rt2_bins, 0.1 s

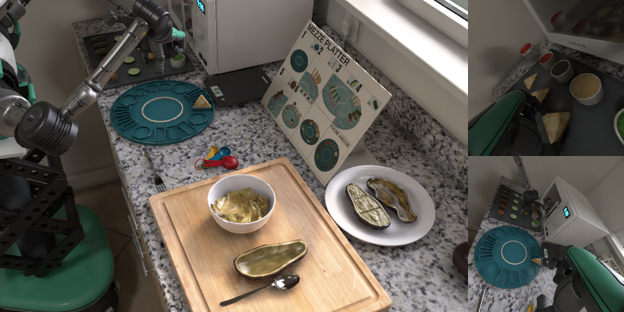R 471 -331 290, 0 0 -100, 50 87 0, 29, tips 16 16 107, 16 78 108, 6 43 75, -10 41 66, -21 39 59. L 533 195 19, 0 1 -100, -18 -98 -1, 33, tips 18 -13 125, 15 -79 125, 6 -44 66, -10 -40 59, -21 -40 53. Base. Camera 211 -1401 973, 29 68 -67, 92 -39 0

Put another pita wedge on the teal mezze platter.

0 128 128 128 128 128 128 178 128 128 128 128 128 128 128 128 128 128 128 128 128 128 128 129 128 128 133 140 114 206 127 128 128 128 128 128 128 128 127 128 128 128 128 128 128 128 128 128
